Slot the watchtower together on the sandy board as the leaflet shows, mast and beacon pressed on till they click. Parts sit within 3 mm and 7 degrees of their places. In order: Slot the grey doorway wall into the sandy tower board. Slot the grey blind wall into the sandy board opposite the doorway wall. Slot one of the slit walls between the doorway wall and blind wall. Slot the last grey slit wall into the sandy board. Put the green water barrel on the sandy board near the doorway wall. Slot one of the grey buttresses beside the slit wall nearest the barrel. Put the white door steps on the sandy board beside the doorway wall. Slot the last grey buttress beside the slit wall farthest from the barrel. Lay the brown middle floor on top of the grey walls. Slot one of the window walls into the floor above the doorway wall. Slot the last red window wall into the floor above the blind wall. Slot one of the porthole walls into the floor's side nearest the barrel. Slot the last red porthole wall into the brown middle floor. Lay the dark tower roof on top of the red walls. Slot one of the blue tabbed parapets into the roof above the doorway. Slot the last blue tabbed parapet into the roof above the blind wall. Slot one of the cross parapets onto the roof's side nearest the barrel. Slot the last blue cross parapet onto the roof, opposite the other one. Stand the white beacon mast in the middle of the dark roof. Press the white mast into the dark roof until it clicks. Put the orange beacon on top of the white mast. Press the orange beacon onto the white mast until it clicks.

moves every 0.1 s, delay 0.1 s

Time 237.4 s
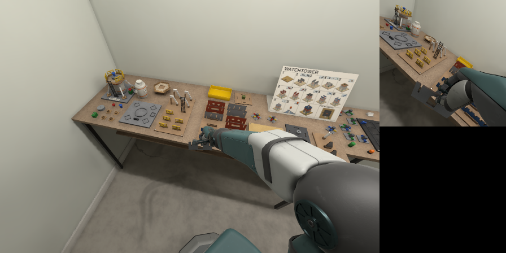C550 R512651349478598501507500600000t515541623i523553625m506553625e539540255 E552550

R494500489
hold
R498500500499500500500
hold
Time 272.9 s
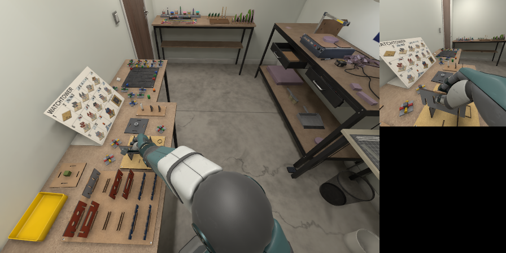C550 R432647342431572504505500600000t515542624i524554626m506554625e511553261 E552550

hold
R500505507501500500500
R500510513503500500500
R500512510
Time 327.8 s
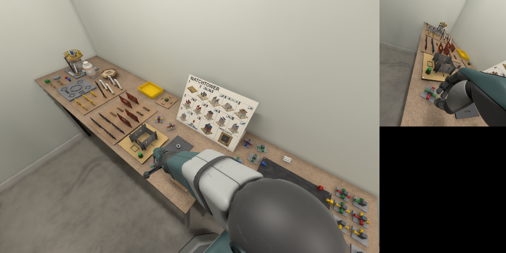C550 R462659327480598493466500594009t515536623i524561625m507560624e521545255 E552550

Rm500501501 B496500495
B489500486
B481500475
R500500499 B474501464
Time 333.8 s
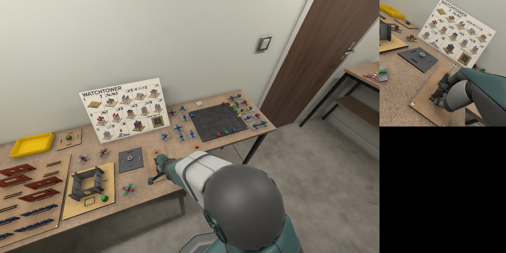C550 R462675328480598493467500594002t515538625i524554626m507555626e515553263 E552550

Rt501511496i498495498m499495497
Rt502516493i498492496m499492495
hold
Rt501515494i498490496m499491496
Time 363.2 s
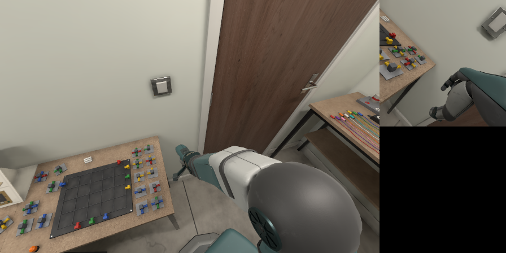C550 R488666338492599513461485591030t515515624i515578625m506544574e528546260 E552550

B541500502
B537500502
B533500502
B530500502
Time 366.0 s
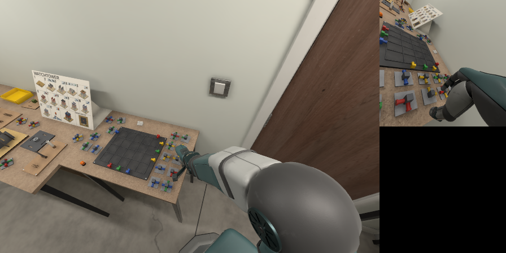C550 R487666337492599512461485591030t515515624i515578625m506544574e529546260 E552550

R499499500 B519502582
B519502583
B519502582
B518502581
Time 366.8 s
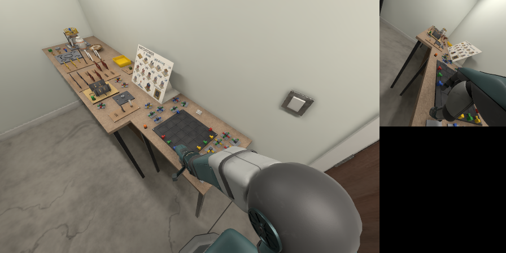C550 R487665338492599512461485591030t515515624i515578625m506544574e528546260 E552550

R500500500 B515502565
B514502561
B513502556
B511502550
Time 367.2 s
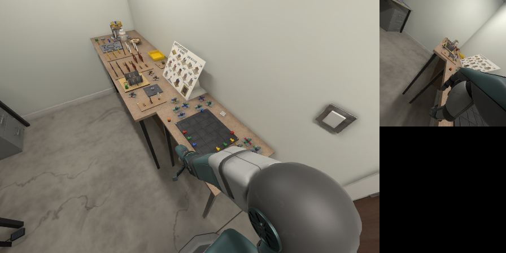C550 R487665338492599512461485591030t515515624i515578625m506544574e528546260 E552550

B510501544
R500500499 B509501539
R501500500 B507501533
B505501527
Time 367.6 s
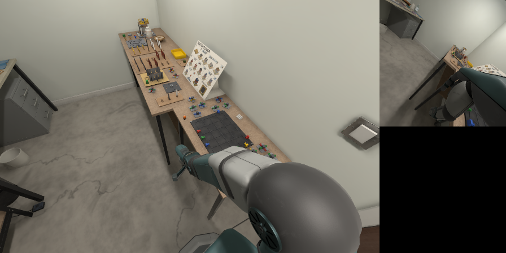C550 R487666338492599512461485591030t515515624i515578625m506544574e528546260 E552550

B504501520
B502501513
R501500500
hold
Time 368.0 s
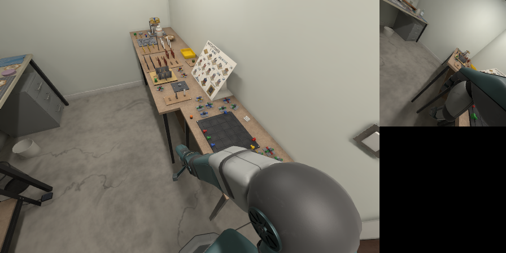C550 R487666338492599512461485591030t515515624i515578625m506544574e528546260 E552550

hold
hold
hold
R509500510501500498500 B500500500
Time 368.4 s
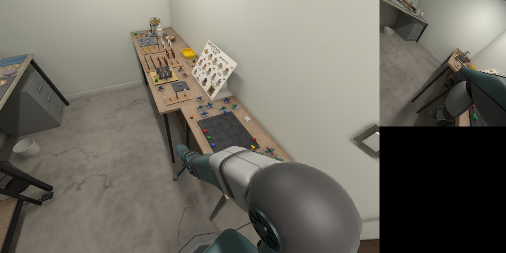C550 R488666338492599513461485591030t515515624i515578625m506544574e528546260 E552550

R519501521503500495500
R528501531504499493500
R534501536505499492500
R537501538505499491500
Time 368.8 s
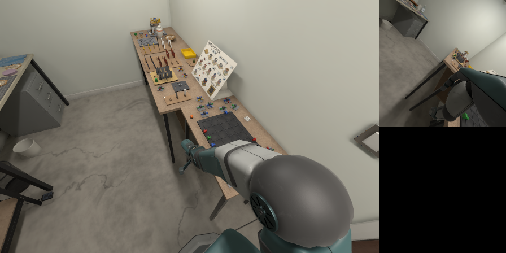C550 R497666348500599517459484590030t515515624i515578625m506544574e530548264 E552550

R539502537505500491500
R541501537505500491500
R541501536505500491500
R541501536504500491500
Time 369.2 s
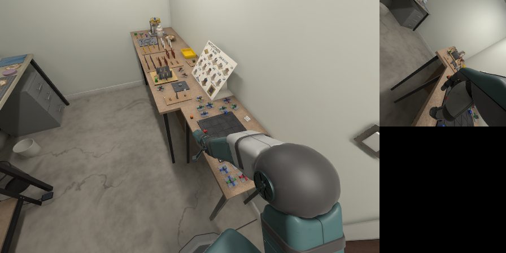C550 R516667366514596524456484588030t515515624i515578625m506544574e536553273 E552550

R542501535503500491500
R543501534503500491500
R543501532503500491500
R544501532503500491500
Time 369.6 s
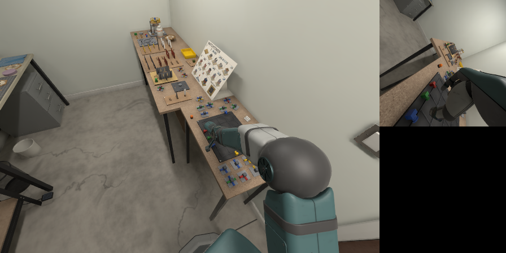C550 R532667380525593528454486588030t515515624i515578625m506544574e541558278 E552550

R544501532502500492500
R545501531502500492500
R545501530502500492500
R545501529502500492500
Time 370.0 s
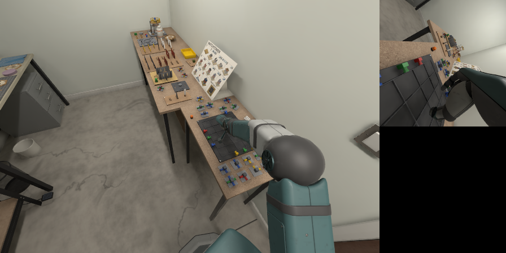C550 R553667395537588530453490587030t515515624i515578625m506544574e549568286 E552550

R546501529502500492500
R546501528501501493500
R546501528501501493500
R546501528501500492500
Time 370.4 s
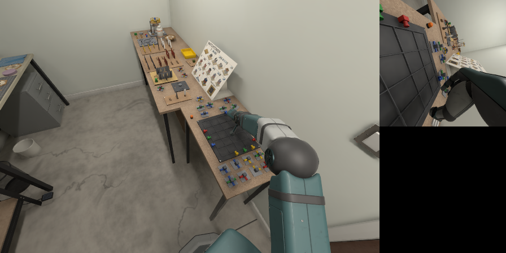C550 R573668408547583531452494588030t515515624i515578625m506544574e557579292 E552550

R547501527501500492500
R546502526501500493500
R544503524501500494500
R532507517500500495500
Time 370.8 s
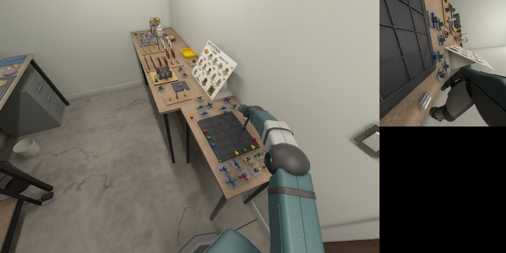C550 R593669419555577531452499588030t515515624i515578625m506544574e565596297 E552550

R518511509
R508508504501500499500
hold
hold
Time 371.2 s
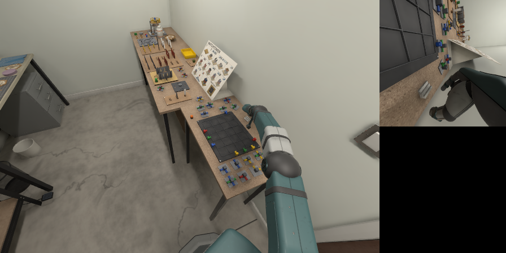C550 R599672422557576531452500588030t515515624i515578625m506544574e567605298 E552550

hold
hold
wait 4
R495509499
R491517499499500501500
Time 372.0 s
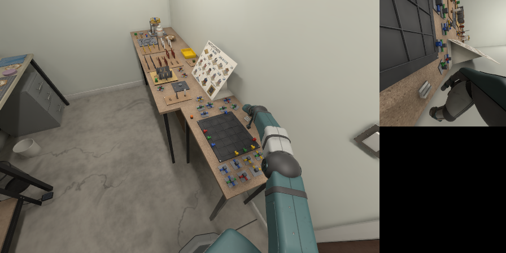C550 R598672422557576531452500588030t515515624i515578625m506544574e566606299 E552550

R493520499499500501500
R496516500
R498510499
hold
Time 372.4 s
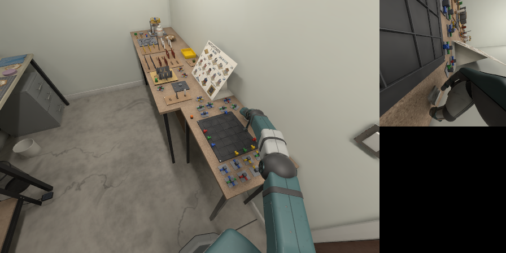C550 R596679422556577531452500588030t515515624i515578625m506544574e566609299 E552550

hold
Rt500505500i500495500
hold
Rt500505500i500495500
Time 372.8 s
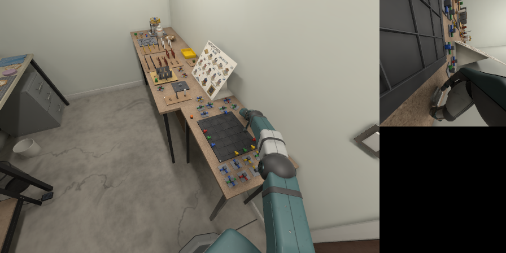C550 R596680421556577531452500588028t515517624i515576625m506544574e566610299 E552550

Rt500504500i500495500
Rt500504500i500495500
Ri500495500
Rt500504500i500495500
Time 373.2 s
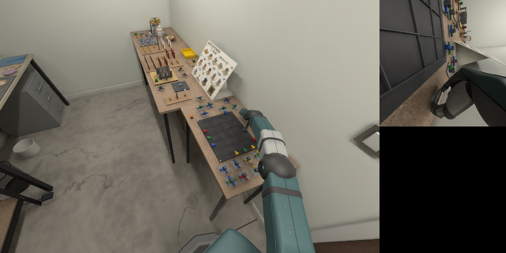C550 R596680421556577531452500588020t515522624i515570626m506544574e566610299 E552550

Rt500504499i500495499
Rt500510498i501489497m500500497
Rt501515496i502484495
Ri502486496m500500497
Rt501517496i502485496m500500497
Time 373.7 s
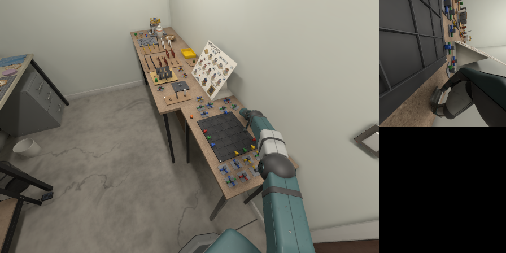C550 R596680421556577531452500588018t515523624i515568625m506544571e566610299 E552550

Rm500500497
Rm500500497
hold
R500498500m500500497
R500489500
R500478500
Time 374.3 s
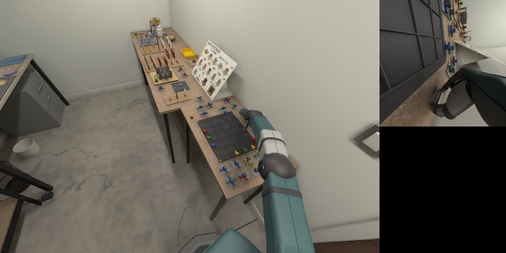C550 R596680421556577531452500588018t515523624i515568625m506544567e566609299 E552550

R498469499500500500500m500500497
R494468497
R483479492500498500500
R471492486500496500500m500501499
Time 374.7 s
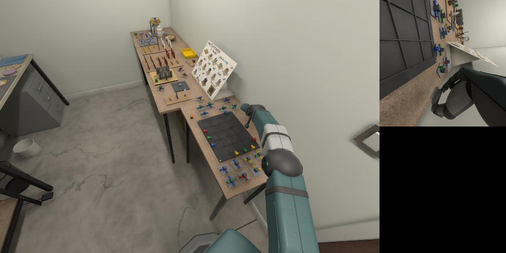C550 R594668421556577531452500587018t515523624i515568625m506544564e565600298 E552550

R461499480499495500500
R455501477499494500500
R451502477500494501500
R450502476500494501500
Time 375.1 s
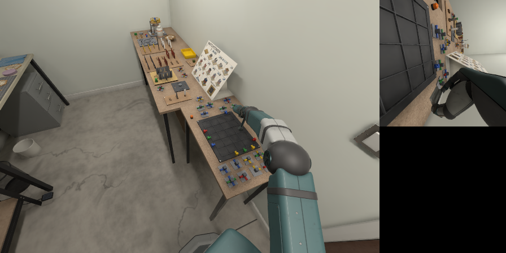C550 R576667412553576536444500583019t515523624i515568625m506545563e556581293 E552550

R451501476499493500500
R451500475499493500500
R451500474499493500500
R451499474499493500500
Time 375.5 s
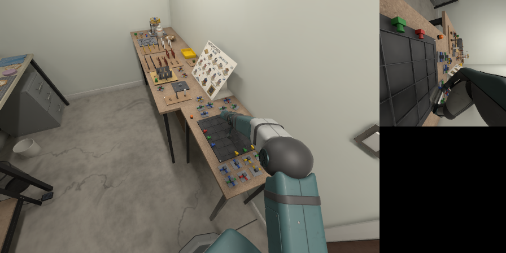C550 R557667403550577541437500578019t515523624i515568625m506545563e550573290 E552550

R452498474499492500500
R452498473500492500500
R451499472500492501500
R451498472499492501500
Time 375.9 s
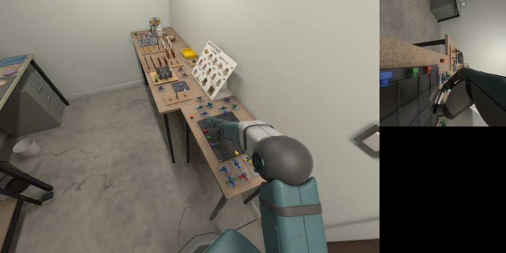C550 R533666390544577547427500569019t515523624i515568625m506545563e540563283 E552550

R453498472499492500500
R453498472500491500500
R453498471499491500500
R453498471499491501500
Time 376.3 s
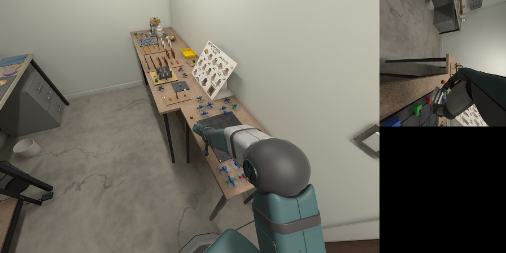C550 R516666380538577551420500560019t515523624i515568625m506545563e534559278 E552550

R453498470499491501500
R453498470500491500500
R453497470500490500500
R454498469499490500500
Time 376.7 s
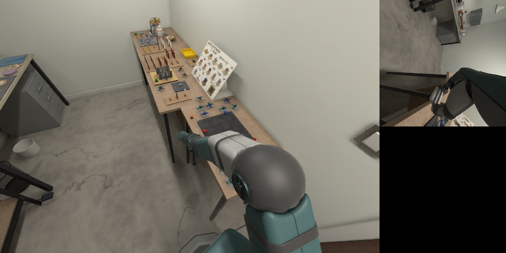C550 R493665366530577556412500547019t515523624i515568625m506545563e525555271 E552550

R455498469499491500500
R457498471500491501500
R466499476500493501500
R476499483500495500500
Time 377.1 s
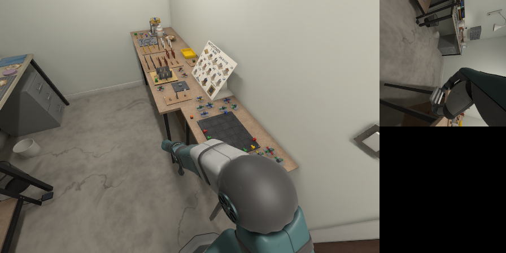C550 R474664353522578559406500534019t515523624i515568625m506545563e519553266 E552550

R487499491499497500500
R495499496
hold
hold
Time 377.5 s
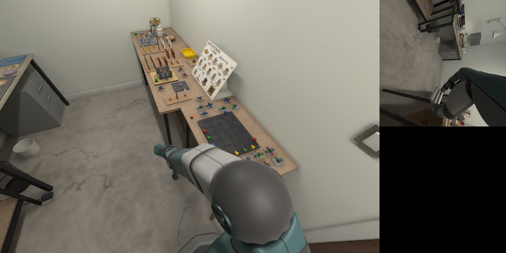C550 R470664350520578559405500531019t515523624i515568625m506545563e518553265 E552550

Rt503517496
R500500500 B499500497
B497500491
B495500485
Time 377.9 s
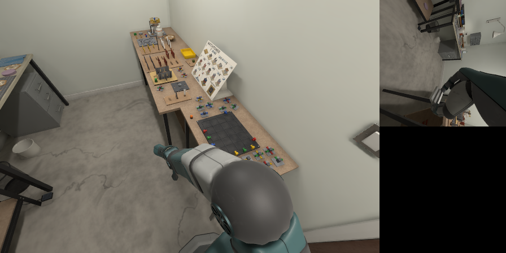C550 R470664350520578559405500531018t517523624i515568625m506545563e518553264 E552550

B494500479
R501500500t500516496 B492500473
B490500467
B488500462
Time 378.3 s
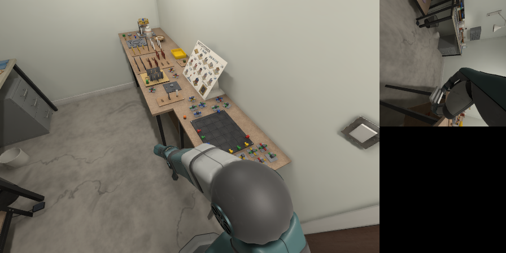C550 R470664350520578559405500531018t516523624i515568625m506545563e518553265 E552550

B486501456
B484501450
R501499500 B483501447
B482501443
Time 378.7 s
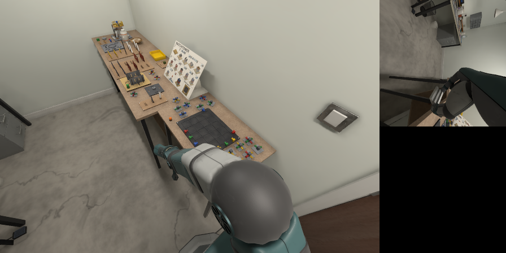C550 R470664350520578559405500531018t516523624i515568625m506545563e518553265 E552550

B481501438
B479501434
B478502430
R500500500 B477502426
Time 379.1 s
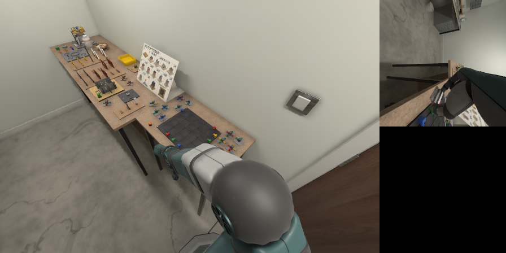C550 R470663350520578559405500531018t516523624i515568625m506545563e518552265 E552550

R501500501 B476502425
B475502422
B475502419
B475502418
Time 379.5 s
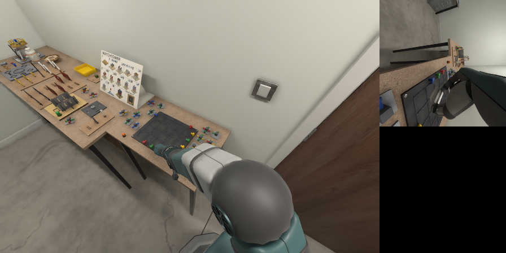C550 R470664350520578559405501531018t516523624i515568625m506545563e517553265 E552550

B474502417
B473502415
R500500500501500500500 B473503415
R501500500 B474503415
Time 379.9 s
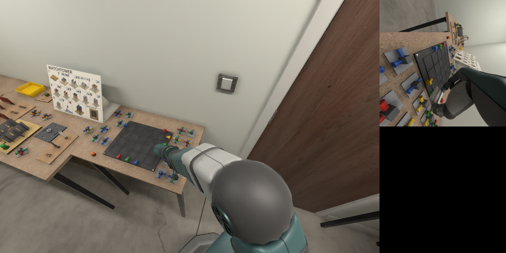C550 R470664350520578560405500531018t516523624i515568625m506545563e518553265 E552550

B474503417
B474503420
B475503420
B476502423
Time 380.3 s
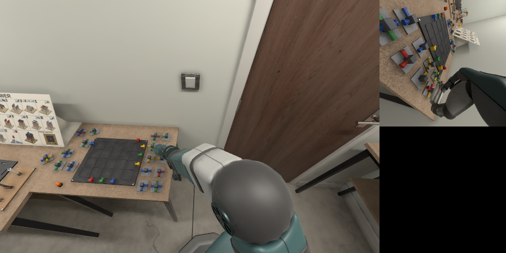C550 R470664350520578560405500531018t516523624i515568625m506545563e517553265 E552550

B476502424
B477502425
B478502428
R500500500 B479502433
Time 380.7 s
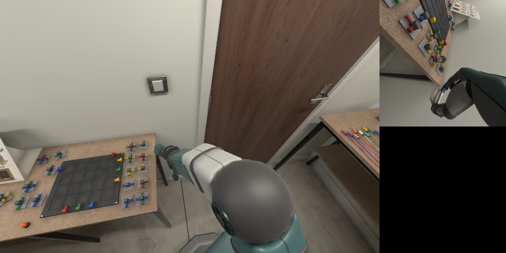C550 R470664350520578560405500531018t516523624i515568625m506545563e518553265 E552550

B480502437
B482502441
B483502444
B484502449
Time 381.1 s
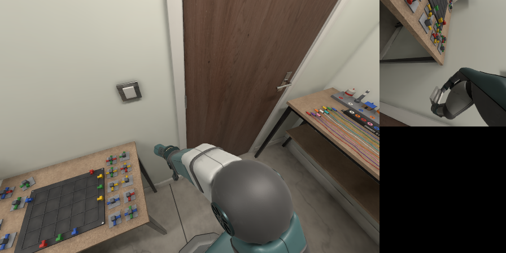C550 R470664350520578560405500531018t516523624i515568625m506545563e518553265 E552550

B486502455
B488502461
R500500500t499516496 B490502466
B491501471
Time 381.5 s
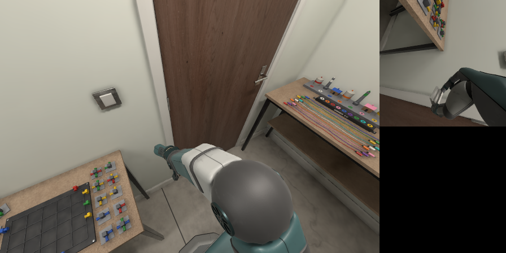C550 R470664350520578560405500531018t516523624i515568625m506545563e518553265 E552550

B493501477
B495501482
R499500500500500500500 B497501487
hold
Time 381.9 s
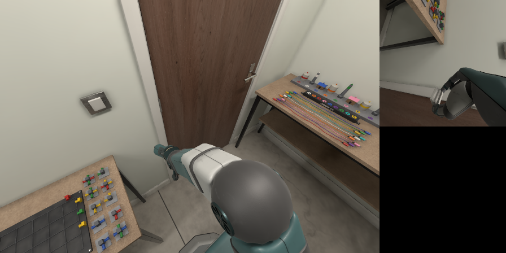C550 R470664350520578560405500531018t514523624i515568625m506545563e518553265 E552550

Rt502516496 B498501498
B493501502
R500499499 B487501506
B480501514
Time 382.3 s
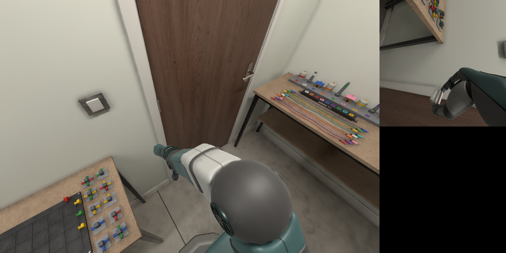C550 R469664350519578560405500531018t514523624i515568625m506545563e517553264 E552550

B474501521
B469500527
R499500499 B464499532
B458499534
